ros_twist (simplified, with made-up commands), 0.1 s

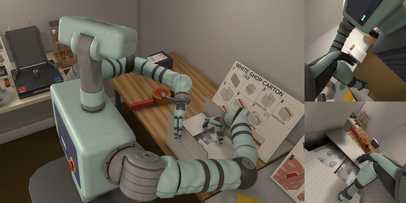R 521 -5 118, 0 0 -100, 1 100 0, 81, tips 13 -16 100, 18 95 101, 3 95 102. L 329 -6 226, -26 -39 -88, 50 73 -47, 62, tips 12 -2 104, 17 -77 105, 4 -77 105. Base. Camera -122 -609 997, 38 67 -64, 87 -49 0

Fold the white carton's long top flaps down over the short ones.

right_twist: {linear: {x: 0.000, y: 0.000, z: 0.000}, angular: {x: 0.00, y: 0.00, z: 0.00}}
right_gripper: {position: 0.081}
right_thumb: {thumb_x: 0.000, thumb_y: 0.000, thumb_z: 0.000}
right_index: {index_x: 0.000, index_y: 0.000, index_z: 0.000}
right_middle: {middle_x: 0.000, middle_y: 0.000, middle_z: 0.000}
left_twist: {linear: {x: 0.138, y: 0.018, z: -0.029}, angular: {x: -0.01, y: 0.04, z: 0.26}}
left_gripper: {position: 0.062}
left_thumb: {thumb_x: 0.000, thumb_y: 0.000, thumb_z: 0.000}
left_index: {index_x: 0.000, index_y: 0.000, index_z: 0.000}
left_middle: {middle_x: 0.000, middle_y: 0.000, middle_z: 0.000}
cmd_vel: {linear: {x: 0.000, y: 0.000}, angular: {z: 0.00}}
